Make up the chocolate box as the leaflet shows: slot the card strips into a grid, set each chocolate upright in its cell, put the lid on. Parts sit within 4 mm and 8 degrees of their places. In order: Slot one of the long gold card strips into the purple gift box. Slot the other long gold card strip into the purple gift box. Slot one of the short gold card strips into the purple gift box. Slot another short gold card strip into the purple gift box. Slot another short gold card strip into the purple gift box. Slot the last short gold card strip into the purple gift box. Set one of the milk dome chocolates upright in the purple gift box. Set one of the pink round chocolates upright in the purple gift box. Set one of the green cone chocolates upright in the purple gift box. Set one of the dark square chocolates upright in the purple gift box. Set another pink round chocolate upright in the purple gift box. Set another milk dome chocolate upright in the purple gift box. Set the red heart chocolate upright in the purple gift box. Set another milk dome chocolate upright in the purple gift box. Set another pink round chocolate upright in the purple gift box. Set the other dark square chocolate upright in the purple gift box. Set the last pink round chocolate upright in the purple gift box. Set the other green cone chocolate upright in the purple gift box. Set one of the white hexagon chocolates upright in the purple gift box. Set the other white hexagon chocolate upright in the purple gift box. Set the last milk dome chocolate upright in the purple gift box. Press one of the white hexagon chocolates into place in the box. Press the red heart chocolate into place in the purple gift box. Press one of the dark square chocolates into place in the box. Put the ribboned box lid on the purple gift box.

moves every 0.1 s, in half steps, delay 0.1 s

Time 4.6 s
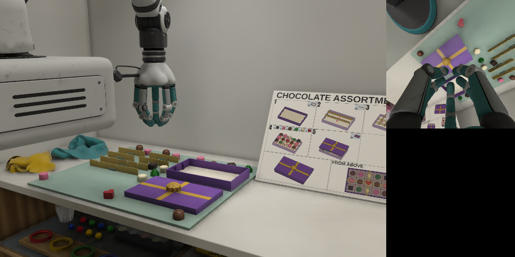C513 R471545491499600500552500585024t500480647i519494647m512516647r488516647l481494647e452414418

B516548500
B519554500
B521559500
B522562500
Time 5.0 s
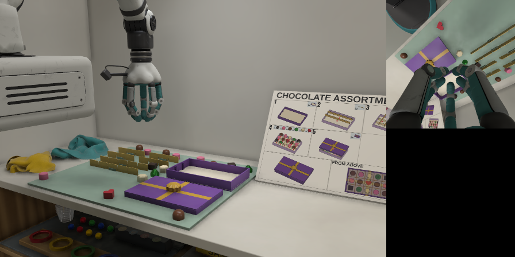C513 R459545512500600500552501585024t500480647i519494647m512516647r488516647l481494647e440415439

B521563500
B521561500
B520558500
B518552500
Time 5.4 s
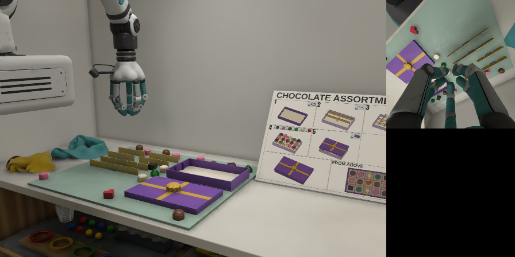C513 R446545534500600499552501585024t500480647i519494647m512516647r488516647l481494647e430414457

B515545500
B513535500
B509525500
B505514500
